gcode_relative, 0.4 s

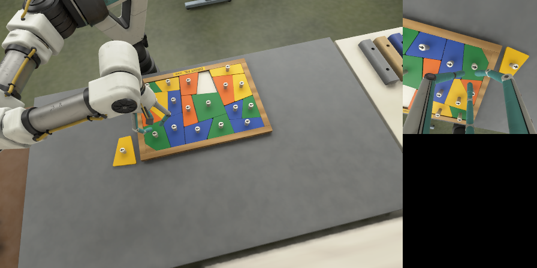R 455 -125 65, -1 0 -100, -62 -79 0, 29, tips 0 -21 200, 18 11 200, -18 11 200. Base. Camera 807 -151 700, -33 19 -92, 58 82 -4

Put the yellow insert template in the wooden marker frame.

G91 G1 X-1.3 Y-91.6 Z-4.5 A0.1 B-0.4 C0.5 S29.2
